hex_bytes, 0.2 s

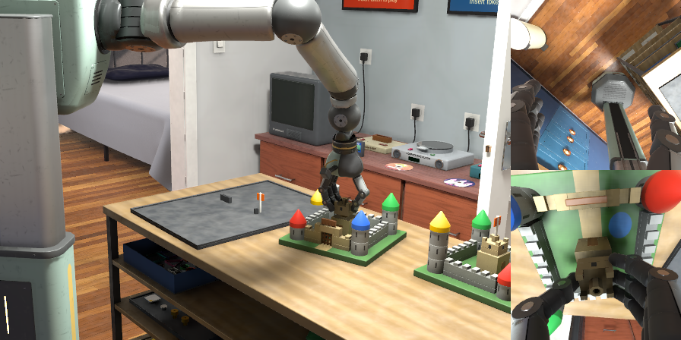R 229 514 1572, 7 99 15, -82 -3 57, 34, tips 0 -27 144, 23 24 147, 0 25 147, -23 24 146. L -683 189 1934, 0 100 0, 99 0 -11, 126, tips 0 76 145, 23 -74 147, 0 -74 147, -23 -74 147. Base. Camera 613, 0 26 96, 100 -1 0

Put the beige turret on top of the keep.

80D80084B800800800D97800800800800800800800800800800800800800800800800800800000800800800800800800800800800800800800800800800
